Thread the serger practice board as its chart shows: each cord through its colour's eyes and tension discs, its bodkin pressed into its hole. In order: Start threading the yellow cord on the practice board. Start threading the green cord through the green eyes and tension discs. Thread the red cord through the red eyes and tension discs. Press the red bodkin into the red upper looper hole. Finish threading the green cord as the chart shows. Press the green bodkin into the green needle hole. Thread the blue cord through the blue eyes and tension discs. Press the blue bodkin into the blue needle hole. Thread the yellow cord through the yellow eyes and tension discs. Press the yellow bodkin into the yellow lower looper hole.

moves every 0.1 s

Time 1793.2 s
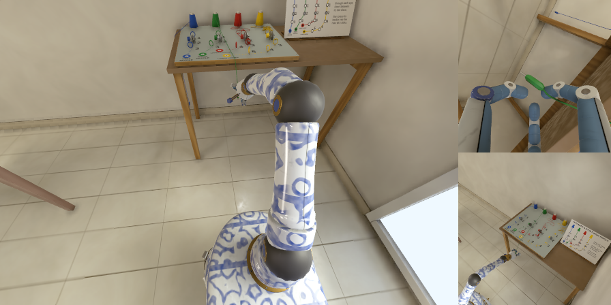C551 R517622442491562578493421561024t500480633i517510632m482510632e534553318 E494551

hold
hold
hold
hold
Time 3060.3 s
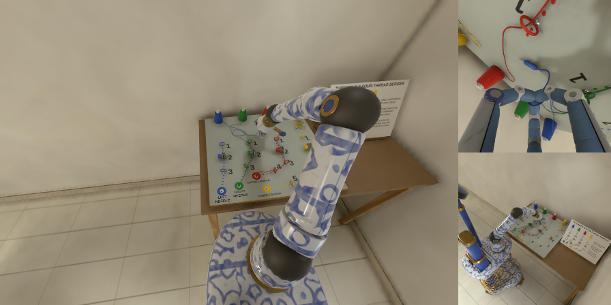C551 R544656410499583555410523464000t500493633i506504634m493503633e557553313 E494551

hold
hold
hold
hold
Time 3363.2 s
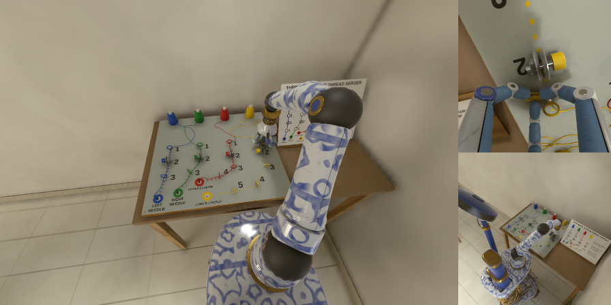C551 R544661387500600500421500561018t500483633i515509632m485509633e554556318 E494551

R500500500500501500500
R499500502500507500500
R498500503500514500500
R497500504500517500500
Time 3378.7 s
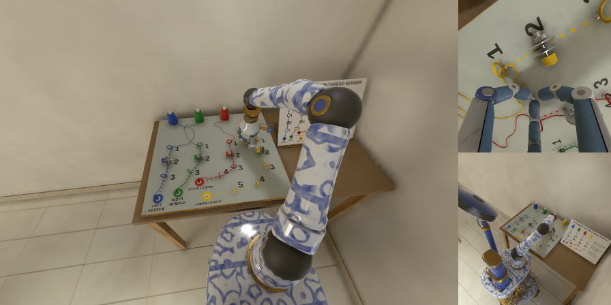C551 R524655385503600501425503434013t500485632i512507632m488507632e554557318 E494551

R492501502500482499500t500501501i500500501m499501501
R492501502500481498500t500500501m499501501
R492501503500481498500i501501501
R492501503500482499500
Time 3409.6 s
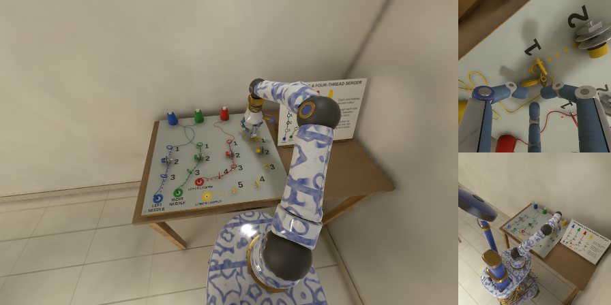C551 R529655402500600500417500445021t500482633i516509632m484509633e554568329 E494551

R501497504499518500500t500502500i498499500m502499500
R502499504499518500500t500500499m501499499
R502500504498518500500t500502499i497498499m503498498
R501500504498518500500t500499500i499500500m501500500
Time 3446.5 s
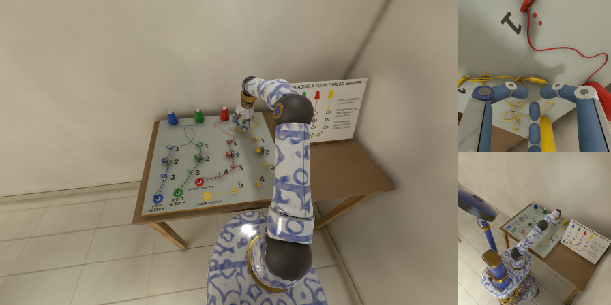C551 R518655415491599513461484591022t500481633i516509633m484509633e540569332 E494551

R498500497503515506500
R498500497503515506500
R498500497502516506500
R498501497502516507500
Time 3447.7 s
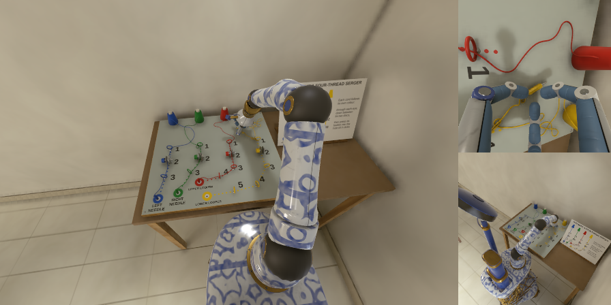C551 R514656412478592533536476590022t500481633i516509633m484509633e542558323 E494551

R498501497501513508500
R500500498500508505500
R500500499500503502500
hold
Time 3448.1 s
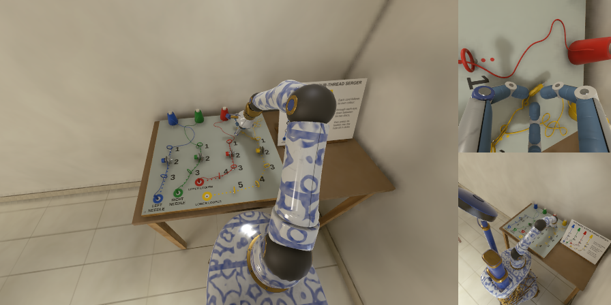C551 R514657412475590536547478586022t500481633i516509633m484509633e543557322 E494551

hold
R499502505500501500500
R498505509
R498508511500501500500
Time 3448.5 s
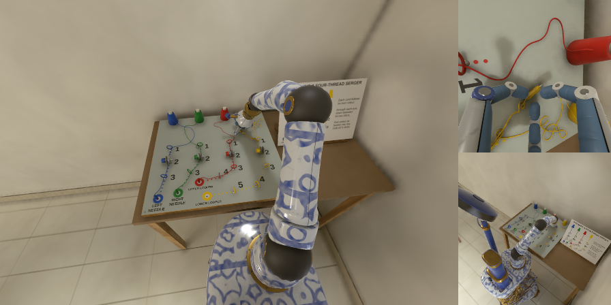C551 R513658414476590536547479585022t500481633i516509633m484509633e542558323 E494551

R499510510
R499510507
R500510504
R500508501
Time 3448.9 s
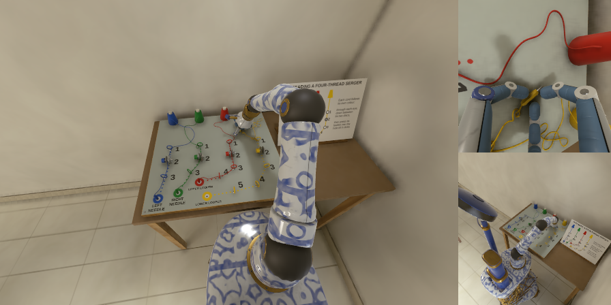C551 R513662417476590536548479585022t500481633i516509633m484509633e542562327 E494551

R500506500
hold
hold
Rm499500501
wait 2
R500501500m498500501
R500500500t500502501i497499500m501498501
Rt500504501i495498500m503497501
R500500500t500505500m504497500
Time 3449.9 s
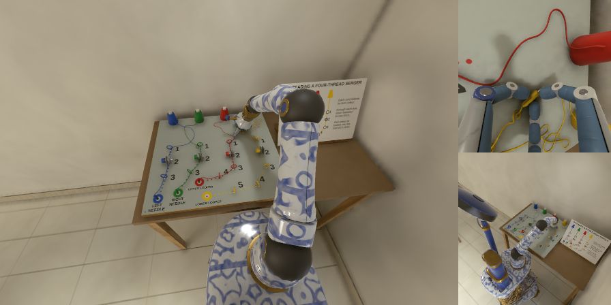C551 R513663417476590536548478585018t500483633i514509633m485509633e542563327 E494551

Rt500505500i496497500m504497500
Rt500502498i498498498m503498498
Rt500501499i498498498
hold
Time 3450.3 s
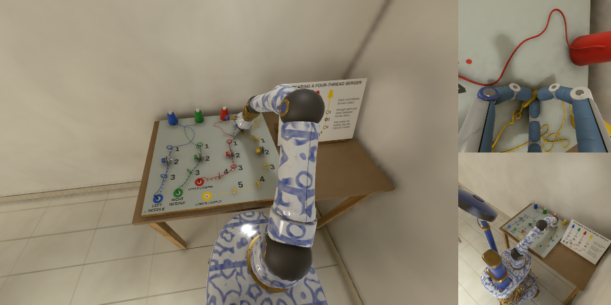C551 R513663417476590536548478585011t500486632i511506632m488507632e542563327 E494551

hold
R501496499i498500500
R501492498
R501490498i499499500
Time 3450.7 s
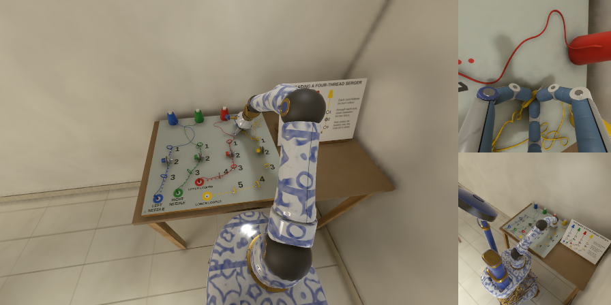C551 R513661416476590536548478585010t500486632i510506632m488507632e542562326 E494551

R501491499
R501494499
hold
hold
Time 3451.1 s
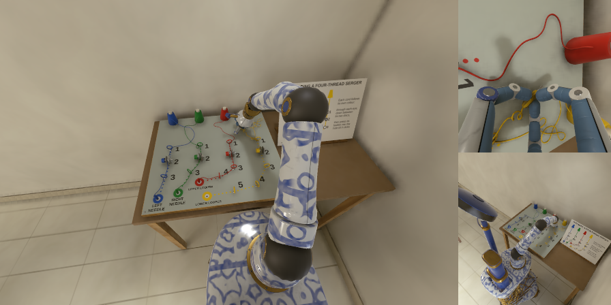C551 R514659416476590536548478585010t500486632i510505631m488507632e542560325 E494551

hold
R499494499503497502500
R499489497506493505500
R500486495508491507500
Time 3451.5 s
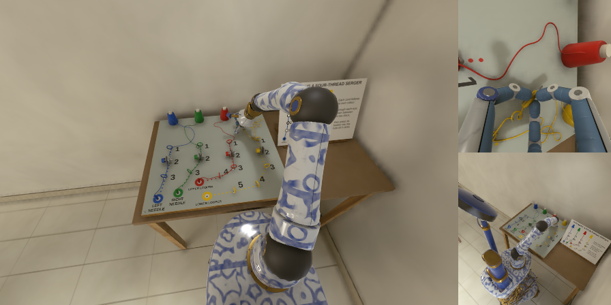C551 R513656415469586540543475587010t500486632i510505631m489507632e546559324 E494551

R499484495509489508500
R498483493510488509500
R498483492510487509500
R498484492507485507500
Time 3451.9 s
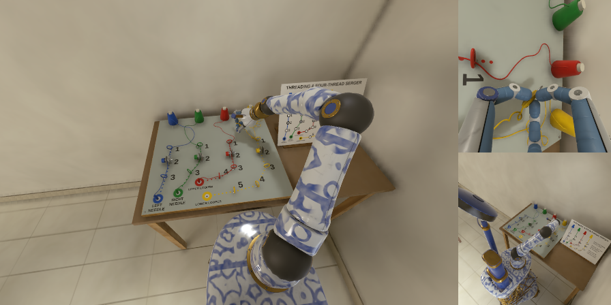C551 R511649412452576544530467590009t500486632i510505631m489507632e562560318 E494551

R497487491503483504500
R496490490501482502500
R496491489500482502500
R497492488500481502500e515514503
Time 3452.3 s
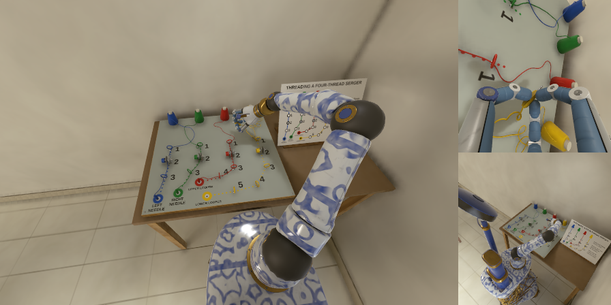C551 R509644407440574531506466594010t500486632i510505631m489507632e570564318 E494551

R497492487500481501500e513513503
R497493486500482501500e509512504
R497495485500482501500e506511505
R498495485500481501500e504510506
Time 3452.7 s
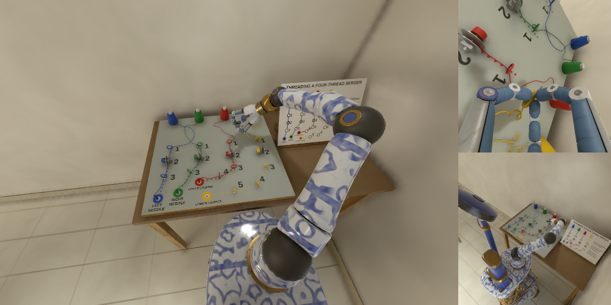C551 R508641400433573513481466592009t500486632i510505631m489507632e574568319 E494551

R499495485500481501500t500502499i499500500m501498500
R499495485500482501500
R500496485500482501500
R501495485500482500500
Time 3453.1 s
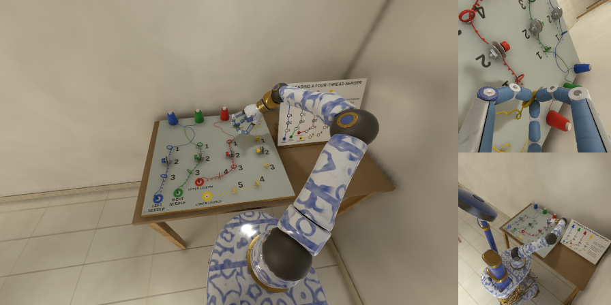C551 R508639393431572495457465583009t500487632i509505631m488507633e575572321 E494551

R503495485499482500500
R504495485499481500500
R505496486500481500500
R506496486500482500500
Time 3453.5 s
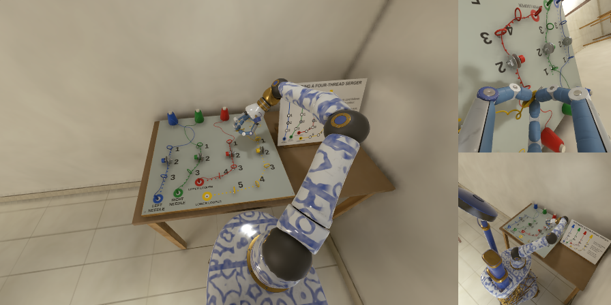C551 R510637386435572476436465568009t500487632i509505631m488507633e574575325 E494551

R507495486499482500500
R508495486499481499500
R508495487500481499500
R509495488500482500500
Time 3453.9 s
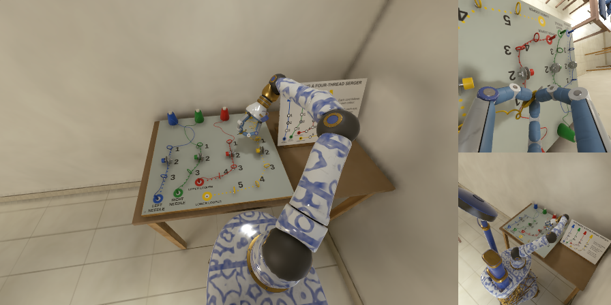C551 R514634380444572459419465548009t500487632i509505631m488507633e571578328 E494551

R510496488500482500500
R511496488500481500500
R512495489499481499500
R514495489499482499500
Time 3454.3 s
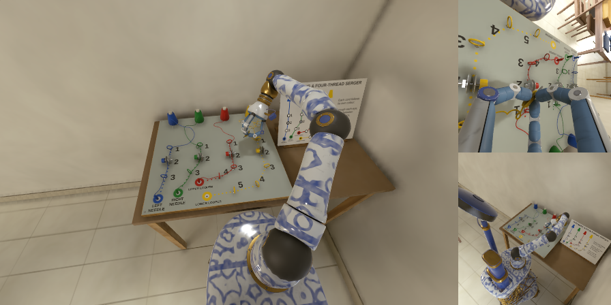C551 R520632374458572445409465524009t500487632i509505631m488507633e568580331 E494551

R515495489500482500500
R516495489500481500500
R515495490500481499500
R514496490500481499500e483488500
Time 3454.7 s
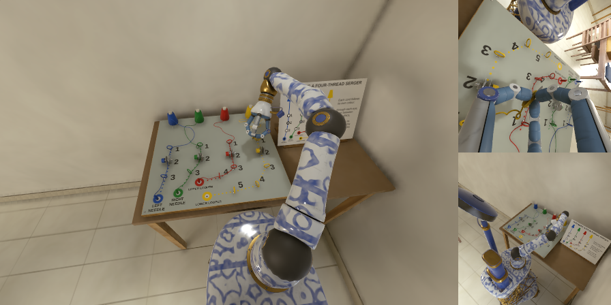C551 R527630369474572435406465498009t500487632i509505631m488507633e565580332 E494551

R515497490500481499500e466472497
R516496491500481499500e453466495
R518494491501482499500e453470493
R519493491501483499500e468479492
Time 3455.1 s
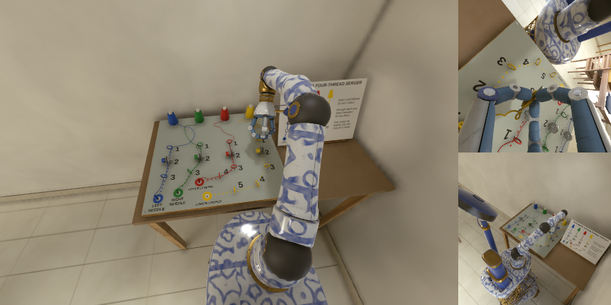C551 R535628365492572431410465474009t500487632i509505631m488507633e549568330 E494551

R518493491501485499500e486486492
R516495491500487499500e496490493
R513496493500490499500
R507498497
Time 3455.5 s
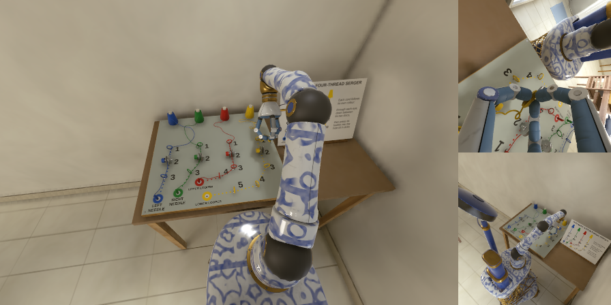C551 R542626362504572431416465459009t500487632i509505631m488507633e545563327 E494551

R502499499500498500500
hold
hold
hold
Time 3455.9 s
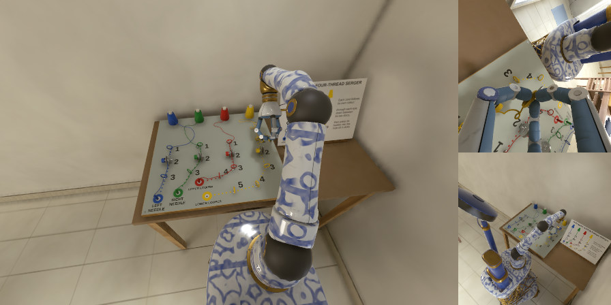C551 R542626362505572431416465458009t500487632i509505631m488507633e545562326 E494551

hold
hold
hold
hold
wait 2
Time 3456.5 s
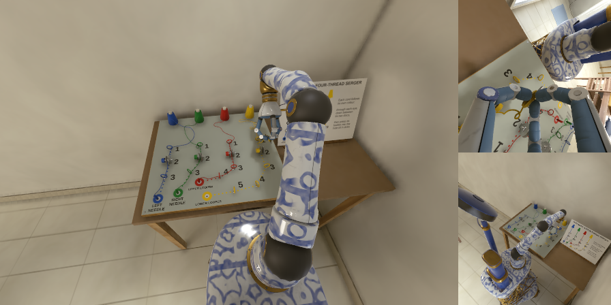C551 R542626362505572430416465458009t500487632i509505631m488507633e545562326 E494551

R501500496502500500500
R501500491504500500500
R501499487505500500500m502498499
R502499485505500500500
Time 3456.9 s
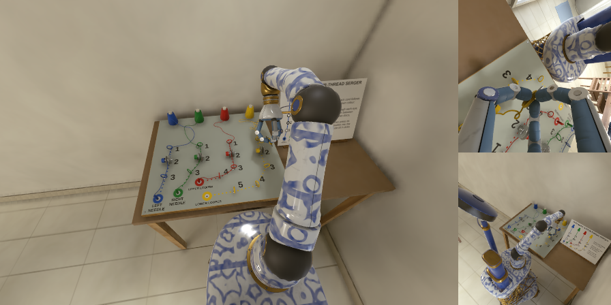C551 R542626357505575435416467456009t500487632i509505631m488507633e546558322 E494551

R503499484506500500500
R502500484506500501500
R502501483506500501500
R502502484505500500500
